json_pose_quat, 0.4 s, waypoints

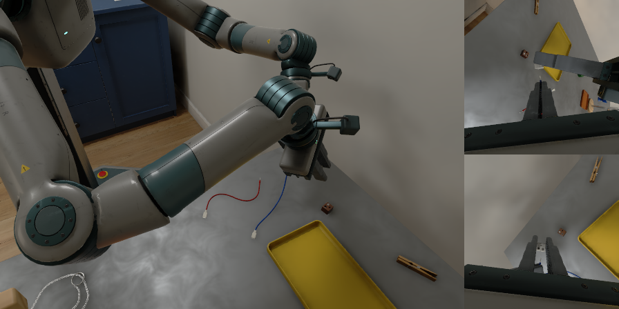R 732 -289 101, 46 31 -83, -28 -84 -47, 19. L 674 -264 94, 4 -74 -67, -17 -67 72, 3. Camera 549 -760 583, -2 72 -70, 100 6 4
{"right": {"position": [0.732, -0.289, 0.101], "rotation": [0.210, -0.937, 0.193, -0.202], "gripper": 0.019}, "left": {"position": [0.674, -0.264, 0.094], "rotation": [0.400, 0.912, -0.071, 0.051], "gripper": 0.003}}

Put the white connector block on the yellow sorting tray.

{"right": {"position": [0.727, -0.347, 0.092], "rotation": [0.089, -0.942, 0.257, -0.198], "gripper": 0.000}, "left": {"position": [0.673, -0.259, 0.071], "rotation": [0.301, 0.953, 0.012, 0.038], "gripper": 0.000}}
